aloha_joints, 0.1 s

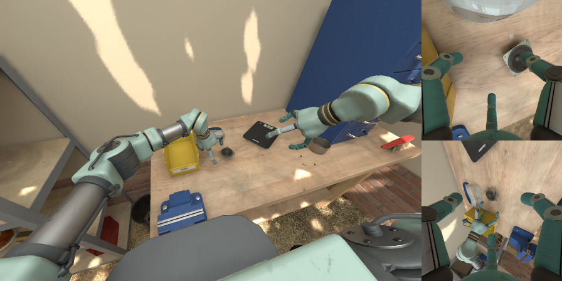R joints 28 102 -21 132 -107 65 50, 405 -388 257, 53 20 -82, -78 50 -38, 106, tips 0 -61 146, 53 30 146, -53 30 146. L joints 77 -6 -86 61 -127 82 -26, 560 -170 64, 12 -30 -95, 34 -88 33, 105, tips 0 61 147, 53 -30 147, -52 -30 147. Torso joints 441. Camera 104 -27 601, 69 -20 -69, -28 -96 0
[1.341, -0.108, -1.504, 1.057, -2.208, 1.424, -0.453, 0.74, 0.000, 0.061, 0.147, 0.053, -0.030, 0.147, -0.052, -0.030, 0.147, 0.488, 1.775, -0.372, 2.305, -1.860, 1.130, 0.878, 0.74, 0.000, -0.061, 0.146, 0.053, 0.030, 0.146, -0.053, 0.030, 0.146, 0.441]

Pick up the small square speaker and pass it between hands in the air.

[1.334, -0.116, -1.495, 1.057, -2.219, 1.403, -0.429, 0.74, 0.000, 0.061, 0.147, 0.052, -0.030, 0.147, -0.053, -0.030, 0.147, 0.540, 1.804, -0.457, 2.306, -1.818, 1.040, 0.833, 0.74, 0.000, -0.061, 0.146, 0.053, 0.030, 0.146, -0.053, 0.030, 0.146, 0.441]
